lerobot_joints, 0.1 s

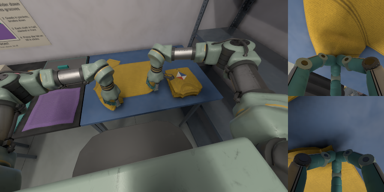R joints 87 34 -100 98 -123 93 96, 507 -164 32, 1 0 -100, -51 86 0, 0, tips 0 -8 143, 5 3 142, -7 5 142. L joints 81 27 -93 110 -133 104 23, 439 82 32, -1 0 -100, 88 -47 0, 0, tips 0 9 142, 6 -4 142, -5 -3 141. Torso joints 326. Base. Head -12 54. Camera 98 -15 551, 57 -12 -82, -20 -98 0
{"right_j1.pos": 87.0, "right_j2.pos": 34.2, "right_j3.pos": -100.4, "right_j4.pos": 98.4, "right_j5.pos": -122.6, "right_j6.pos": 93.2, "right_j7.pos": 96.3, "right_grip.pos": 0, "right_thumb_x.pos": 0.0, "right_thumb_y.pos": -8.1, "right_thumb_z.pos": 142.9, "right_index_x.pos": 5.1, "right_index_y.pos": 3.1, "right_index_z.pos": 142.0, "right_middle_x.pos": -6.9, "right_middle_y.pos": 5.4, "right_middle_z.pos": 142.5, "left_j1.pos": 80.7, "left_j2.pos": 27.0, "left_j3.pos": -92.9, "left_j4.pos": 110.0, "left_j5.pos": -132.6, "left_j6.pos": 103.8, "left_j7.pos": 23.2, "left_grip.pos": 0, "left_thumb_x.pos": 0.0, "left_thumb_y.pos": 8.7, "left_thumb_z.pos": 142.0, "left_index_x.pos": 6.4, "left_index_y.pos": -4.4, "left_index_z.pos": 141.7, "left_middle_x.pos": -4.5, "left_middle_y.pos": -3.2, "left_middle_z.pos": 141.1, "t1.pos": 326.4, "forward.pos": 0.0, "left.pos": 0.0, "turn_left.pos": 0.0, "pan.pos": -11.6, "tilt.pos": 54.4}

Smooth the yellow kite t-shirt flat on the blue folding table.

{"right_j1.pos": 87.2, "right_j2.pos": 34.3, "right_j3.pos": -100.4, "right_j4.pos": 98.4, "right_j5.pos": -122.5, "right_j6.pos": 93.4, "right_j7.pos": 96.2, "right_grip.pos": 10, "right_thumb_x.pos": 0.0, "right_thumb_y.pos": 9.8, "right_thumb_z.pos": 131.5, "right_index_x.pos": -15.9, "right_index_y.pos": -8.9, "right_index_z.pos": 124.4, "right_middle_x.pos": 16.0, "right_middle_y.pos": -8.7, "right_middle_z.pos": 124.1, "left_j1.pos": 81.0, "left_j2.pos": 26.7, "left_j3.pos": -92.9, "left_j4.pos": 110.0, "left_j5.pos": -132.6, "left_j6.pos": 104.1, "left_j7.pos": 23.4, "left_grip.pos": 8, "left_thumb_x.pos": 0.0, "left_thumb_y.pos": -7.6, "left_thumb_z.pos": 131.8, "left_index_x.pos": -14.6, "left_index_y.pos": 8.3, "left_index_z.pos": 124.4, "left_middle_x.pos": 15.4, "left_middle_y.pos": 8.7, "left_middle_z.pos": 124.8, "t1.pos": 326.4, "forward.pos": -0.1, "left.pos": -0.1, "turn_left.pos": 0.0, "pan.pos": -11.7, "tilt.pos": 54.4}
